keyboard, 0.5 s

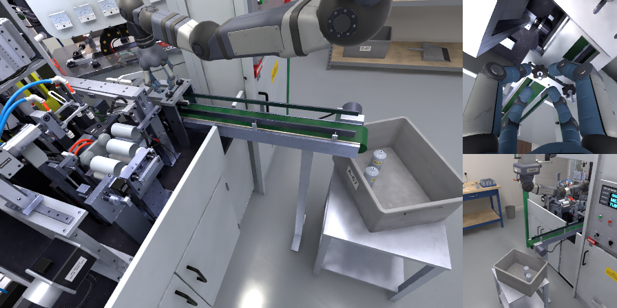R -316 467 775, 0 100 0, 51 0 86, 39, tips 0 -28 147, 28 0 146, 0 28 147, -28 0 146. Base. Camera 1504, -11 74 66, 99 15 0

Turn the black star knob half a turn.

> d2 f20 w1 x1
